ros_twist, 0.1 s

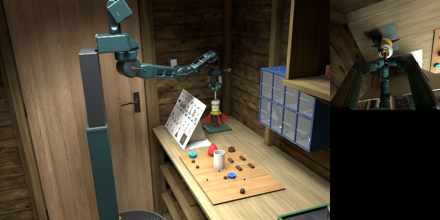R 669 267 1088, -1 0 -100, -65 -76 1, 12, tips 0 -12 152, 14 8 152, -13 7 152. Base. Camera -28 -1613 1627, 17 93 -32, 98 -20 -5

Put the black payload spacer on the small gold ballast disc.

twist: {linear: {x: 0.001, y: 0.000, z: -0.102}, angular: {x: 0.00, y: 0.00, z: 0.00}}
gripper: {position: 0.000}
thumb: {thumb_x: 0.000, thumb_y: 0.000, thumb_z: 0.000}
index: {index_x: 0.000, index_y: 0.000, index_z: 0.000}
middle: {middle_x: 0.000, middle_y: 0.000, middle_z: 0.000}
cmd_vel: {linear: {x: 0.000, y: 0.000}, angular: {z: 0.00}}
